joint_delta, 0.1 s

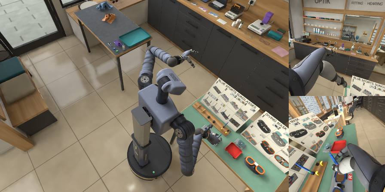R joints -16 34 -20 121 143 78 -30, 444 -353 932, 82 -1 -57, -2 -100 -2, 9, tips 15 30 125, 15 64 126, 6 43 71, -10 41 64, -22 40 58. L joints 94 49 -53 140 44 -105 120, 478 150 1403, 69 -44 -57, -70 -62 -36, 96, tips 15 12 123, 21 -106 124, 4 -106 125, -13 -107 122, -28 -104 102. Torso joints 812. Base. Camera -400 -448 2372, 32 46 -83, 83 -56 1

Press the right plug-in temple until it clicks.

R503508513541521529469501t500499500i500500500m500500502r500500501l501500501
